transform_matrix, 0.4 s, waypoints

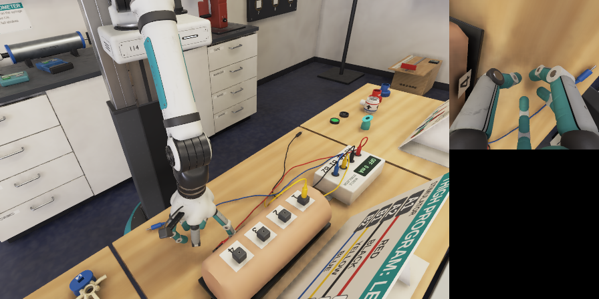R 603 -115 40, -5 -6 -100, -92 38 3, 38, tips 0 -20 147, 25 -8 147, 18 25 147, -18 24 147, -92 -30 143. Base. Camera 1012 -244 581, -71 40 -58, 52 85 -6
matrix: -0.377 -0.925 -0.054 0.603 -0.923 0.380 -0.064 -0.115 0.079 0.025 -0.997 0.040; gripper: 0.038; thumb: 0.000 -0.020 0.147; index: 0.025 -0.008 0.147; middle: 0.018 0.025 0.147; ring: -0.018 0.024 0.147; little: -0.092 -0.030 0.143
base: 0.000 0.000 0.000

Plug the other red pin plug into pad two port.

matrix: -0.382 -0.923 -0.047 0.601 -0.922 0.384 -0.055 -0.116 0.069 0.023 -0.997 0.025; middle: 0.018 0.024 0.147; ring: -0.018 0.025 0.147; little: -0.092 -0.030 0.144
